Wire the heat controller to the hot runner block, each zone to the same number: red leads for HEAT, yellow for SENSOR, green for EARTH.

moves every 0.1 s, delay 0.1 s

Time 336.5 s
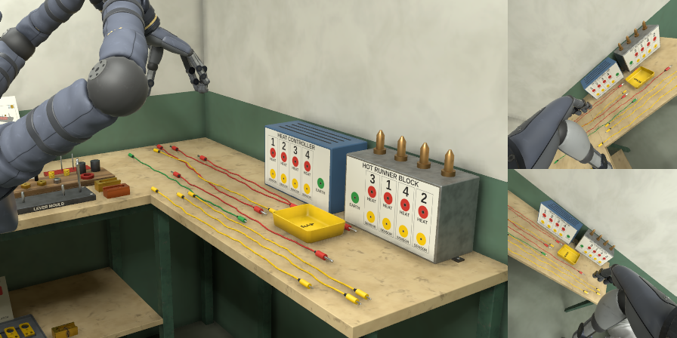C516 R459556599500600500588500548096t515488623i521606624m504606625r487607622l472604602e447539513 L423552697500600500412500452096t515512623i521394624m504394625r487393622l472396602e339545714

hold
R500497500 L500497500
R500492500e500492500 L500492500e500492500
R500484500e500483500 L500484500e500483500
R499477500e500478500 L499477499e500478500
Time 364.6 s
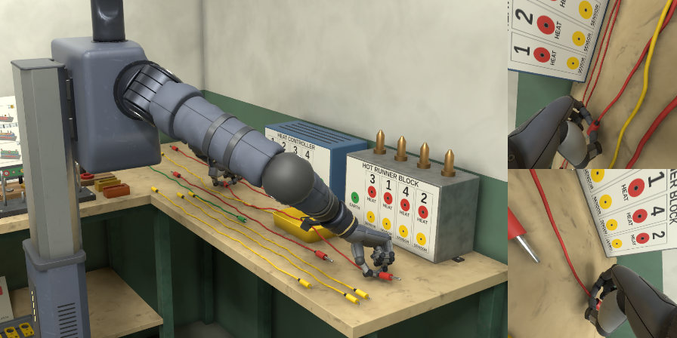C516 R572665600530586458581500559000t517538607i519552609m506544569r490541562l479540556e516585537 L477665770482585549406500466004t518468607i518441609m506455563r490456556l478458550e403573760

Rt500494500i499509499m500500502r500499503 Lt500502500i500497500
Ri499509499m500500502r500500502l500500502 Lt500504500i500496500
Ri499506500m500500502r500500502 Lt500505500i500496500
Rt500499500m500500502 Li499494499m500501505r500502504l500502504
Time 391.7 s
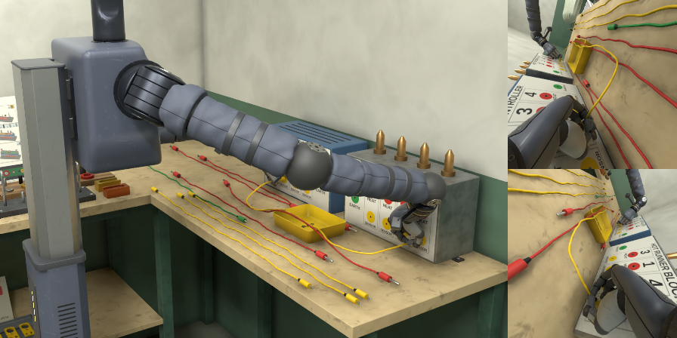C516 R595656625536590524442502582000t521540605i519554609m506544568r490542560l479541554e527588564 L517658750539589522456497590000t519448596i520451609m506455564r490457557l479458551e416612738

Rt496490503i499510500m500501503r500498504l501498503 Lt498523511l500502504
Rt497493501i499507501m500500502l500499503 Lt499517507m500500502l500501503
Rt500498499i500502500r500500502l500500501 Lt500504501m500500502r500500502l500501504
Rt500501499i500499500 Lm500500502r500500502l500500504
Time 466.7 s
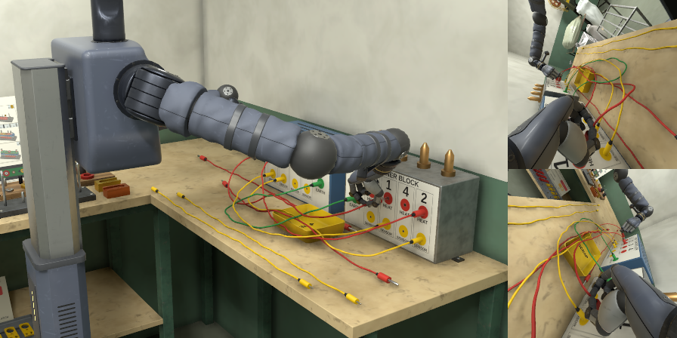C516 R572639647525595521433501575000t518538607i519552608m507545563r489544556l478542551e529581562 L502639754541591510476500597000t518462606i519449608m507456571r490459562l478461557e410607743

R503500502t502515491i503486490 L506501504
Rt501512493i502489492m500500501r500499501
Rt501508495i502492495m500500502l501499501 Lr500500501
Rt501509495i502491495m500500503r500499502l501499502
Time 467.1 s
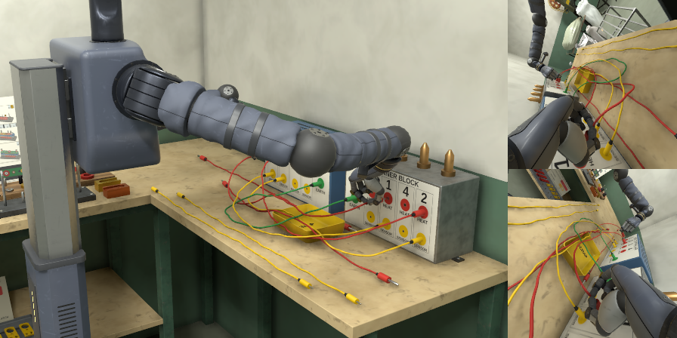C516 R573638647525595520433502575000t517538607i519552608m507545563r490543556l478542551e529581563 L502639754541591509477500597000t518461606i519449608m507456571r490459562l478461557e411607743

hold
Rt501511494i502490493
Ri502489493r500500501
R504502502t502512493
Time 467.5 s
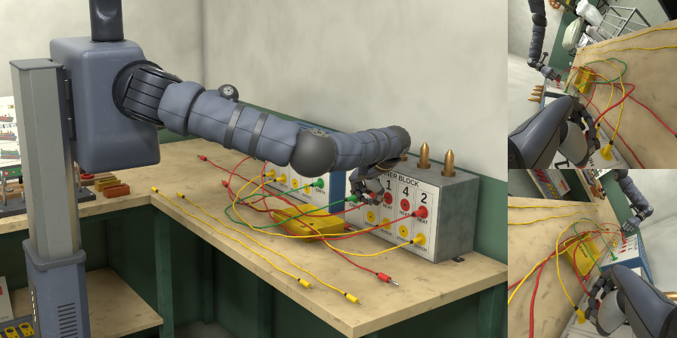C516 R573638647525595520433502575000t517538607i519552608m507545565r490542558l478541553e529581563 L502638754541591509477500597000t518461606i519449608m507456571r490459563l478461557e411607743

Rt501513493i502488492
Rt501512493r500500499
Rt501513493
Rt502513492m500500499
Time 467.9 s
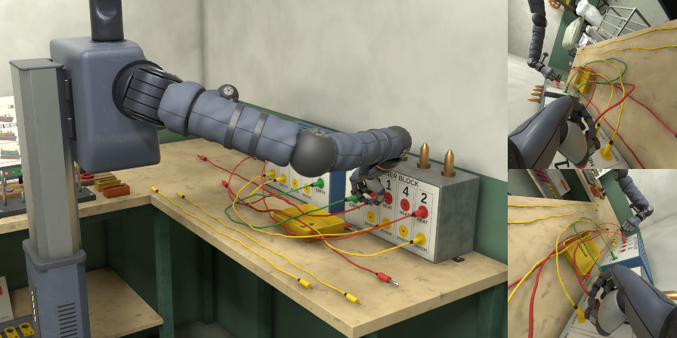C516 R573638647525595520433502575000t518538607i519552608m507545566r490542559l478541553e529581564 L502639754541591509477500597000t518461606i519449608m507456571r490459563l478461557e411607743

Rt502514492i503487491
Rt502515491l500501499 L504500503
Ri503486490 L503500502
Rt502516490m500500499r500501499 L500500500
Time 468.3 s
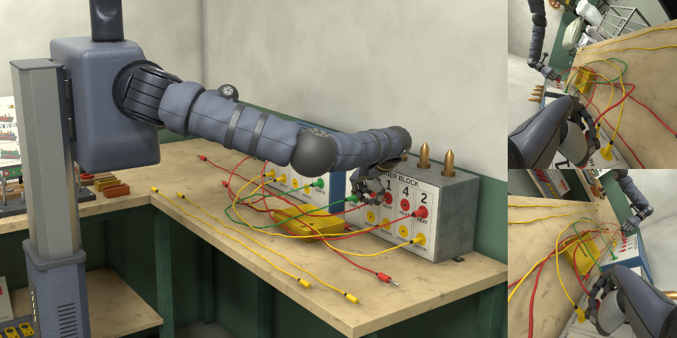C516 R573638647525595520433502575000t517538607i519552608m507545565r490542558l478541552e529581564 L502638753541591510477500597000t518461606i519449608m507456571r490459563l478461557e410607743

Ri503485489 L497499498500498500500
Rt502517490 L494498495500495501500
Rt502517489i503484488 L493497494500491501500
Rt502518489 L495494494500488500500
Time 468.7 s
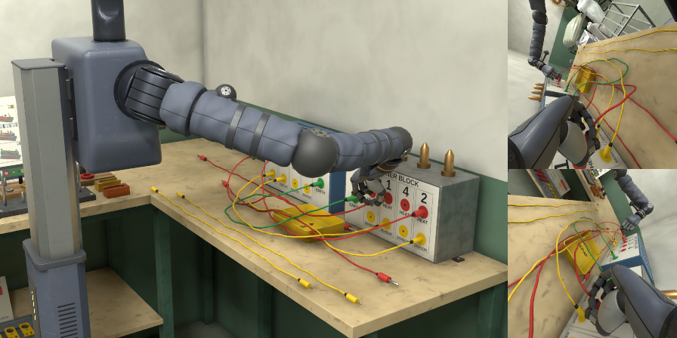C516 R574639647525595520433502575000t518538607i519552608m507545564r490543557l478542552e529581564 L501638752540591512472500596000t518461606i519449608m507456571r490459563l478461557e408608743

Rt502518488i503483487m500500501r500499500 L497494495500488499500
Rt502517489i503484488 L499495497500490499500r500500499
Rm500500499r500500499 L500496498500492500500
Rt503520487i504482486l500500499
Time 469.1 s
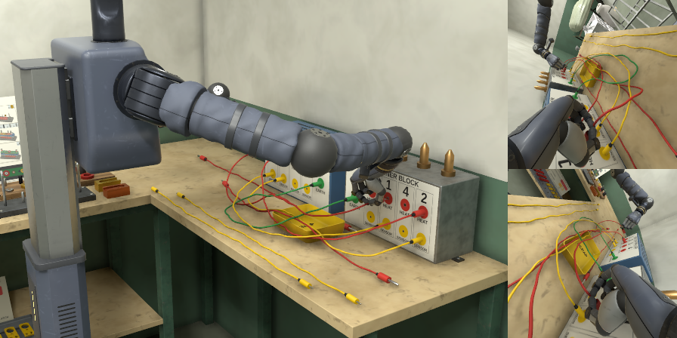C516 R574639647525595520433502575000t518538607i519552608m507545565r490542557l478542552e529581564 L499636751538591518456500590000t518461606i519449608m507456571r490459563l478461557e402609743

Rt503520486i504481485
Rt503521486l501500500
Rt503520487i504482486m500500501r500500501
Rt502517489i503484488m500500502l501499502
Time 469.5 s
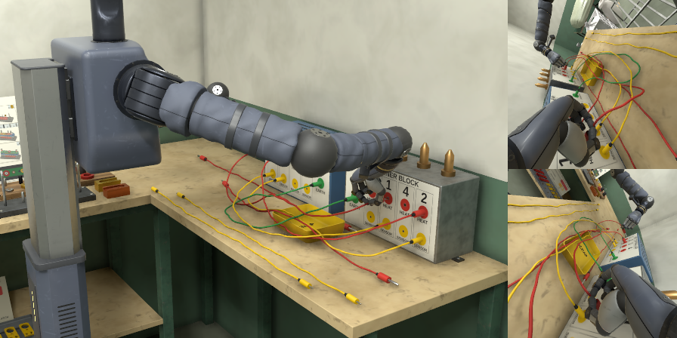C516 R574639647525595520433502575000t518538607i519552608m507545563r490543556l478542551e529581564 L499635750538591519454500589000t518461606i519449608m507456571r490459562l478461557e401610743

Rt502514491i503487490m500499503r500499502
Rt501511494i502489493m500499503r500499502l500499502 L501501501
Ri502490493m499499503r500499502l500499502 L501502502500503500500
L501504503500506500500
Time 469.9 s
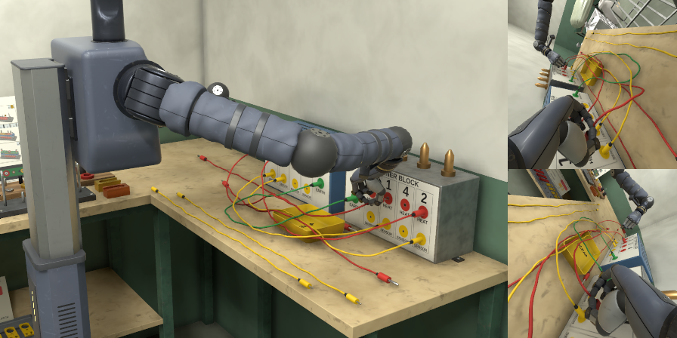C516 R574639647525595520433502575000t518538607i519552608m507544566r490542559l478540553e529581564 L500636751538591519455500589000t518461606i519449608m507456571r490459562l478461557e401610742

Rt501512493i502488492r500500502 L502506505500510500500
Ri503488492 L503507507500511500500
Rt502513492i503487491 L504505507500508500500
Rt502514492 L505503506500504500500
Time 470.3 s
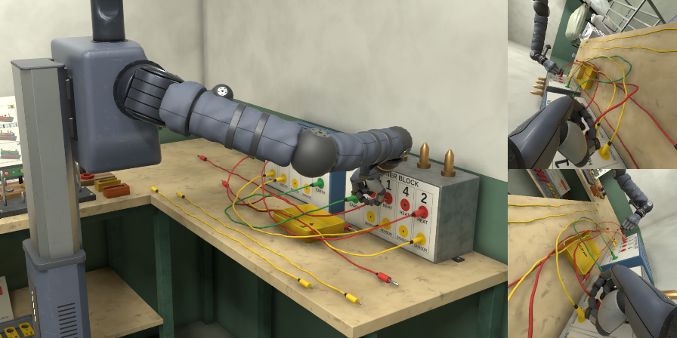C516 R574639647525595520433502575000t517538607i519552608m506543568r490542561l478540555e529581564 L501638753540591514468500595000t518461606i519449608m507456571r490459562l478461557e405608743

Rt502514491i503486490r500500499 L506501504
Rt502515491 L506500504
Rt502516490 L504500503
Ri503485489 L503500502
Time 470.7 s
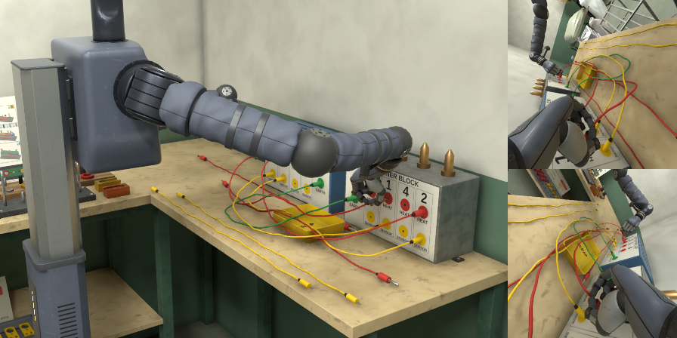C516 R574639647525595520433502575000t518538607i519552608m506543568r490542560l478540555e529581564 L503638755540591513470500595000t518461606i519449608m507456571r490459562l478461557e409608743

Rt502517489 L501500501
Ri503484488
Ri504483488m500501499
Rt503518488i504483487
R501500501i504482487r500500499 L501500501
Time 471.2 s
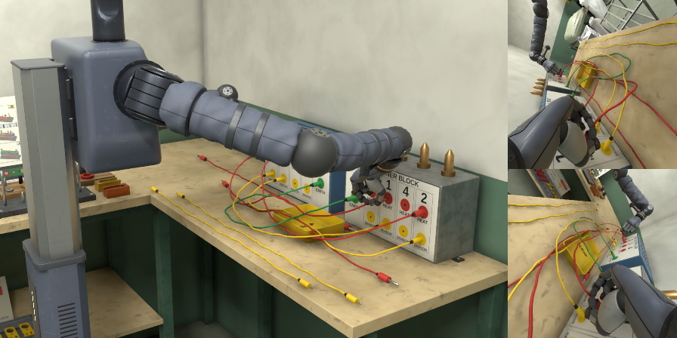C516 R574639647525595520433502575000t518538607i519552608m506544568r490542560l478540555e529581564 L503638755540591513470500595000t518461606i519449608m507456571r490459562l478461557e410607743

R503500502501500499500t503519487i504482486l500501499 L503500502
R506500504502500498500t503520487 L506500504500500499500
R510500506502500496500t503520486i504481485 L509500506501500499500
R514501508503500495500t503521486 L513501508501500499500
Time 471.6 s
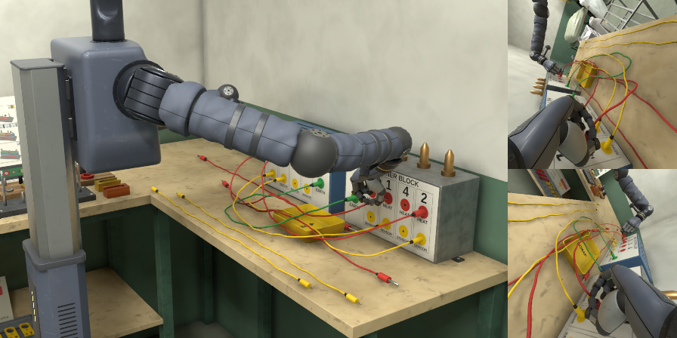C516 R574638648527594522433502575000t518538607i519552608m506544567r490542559l478541554e529582565 L504638756541590513470500595000t518461606i519449608m507456571r490459562l478461557e412607743

R515501509503500496500t503521485i504480484m500500499 L514502509501500499500
R517500510503501495500t503522485r500500499 L515501510
R520500511503501495500i504479484 L516501511501499499500
R518501512503501497500i504480484 L516501510r500500501
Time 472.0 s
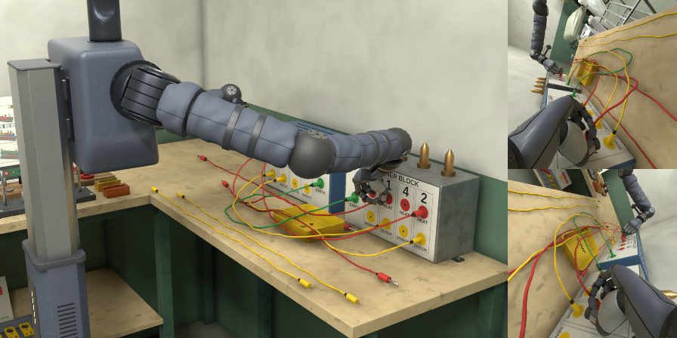C516 R577639650533591525434503575000t518538606i520552608m506544566r490542559l478541554e529583566 L508638758542590514470499595000t518461606i519449608m507456571r490459562l478461557e416606743

R512500508t503519488i504482487 L511500507
R510499507 L509500506500499498500
R508499505e501495499 L506500504
R505499504 L504499503
